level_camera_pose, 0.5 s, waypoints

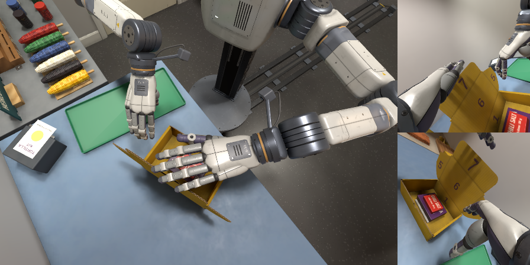R -108 558 257, 0 99 -13, -8 -13 -99, 96, tips 15 -12 123, 21 102 126, 4 106 126, -12 107 122, -28 104 102. L 17 455 104, -50 86 -10, 84 51 19, 30, tips 56 -104 75, 27 -143 97, 4 -153 102, -17 -145 97, -40 -123 85. Base. Camera 1537, 5 93 36, 100 -5 0
R473640314500599487492487401096t500500500i500500500m500500500r500500500l500500500 L504614276450586490584551519030t500500500i500500500m500500500r500500500l500500500 B500500500

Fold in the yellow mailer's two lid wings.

R462636324502598483512482402096i500504498r500499500 L483614269450586489584551518029m500501501
